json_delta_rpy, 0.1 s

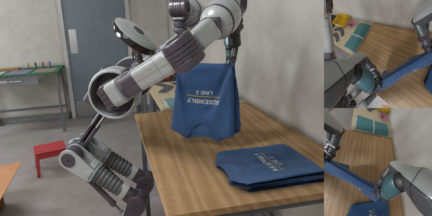R 620 -107 388, -11 -47 -88, 20 85 -48, 0, tips 22 45 154, 30 63 155, 9 62 155. L 416 -61 386, -11 -48 -87, -19 -85 49, 0, tips 22 -46 153, 30 -64 155, 7 -63 153. Base. Camera 540 -1544 608, -16 95 -28, 99 15 -5

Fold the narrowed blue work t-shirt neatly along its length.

{"right": {"position": {"x": -5.2, "y": -16.6, "z": 1.7}, "rotation": {"roll": 0.3, "pitch": -0.1, "yaw": -2.6}}, "left": {"position": {"x": -2.3, "y": -7.7, "z": 0.5}, "rotation": {"roll": 0.3, "pitch": 0.0, "yaw": -2.3}}}
